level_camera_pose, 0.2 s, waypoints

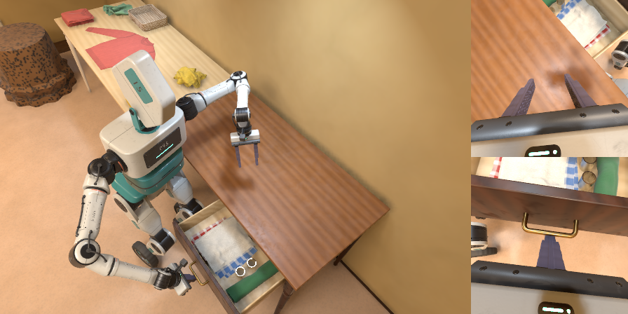R -143 1449 479, 38 87 30, 60 2 -80, 0. L 100 1157 926, 15 95 -28, -99 14 -8, 70. Base. Camera 2118, 3 77 64, 100 -3 0
R464862370538587530560502420000 L525789482515595472401514492070 B500500500

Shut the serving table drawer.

R485861385539586531559502419004 L525789482515595472401513491070
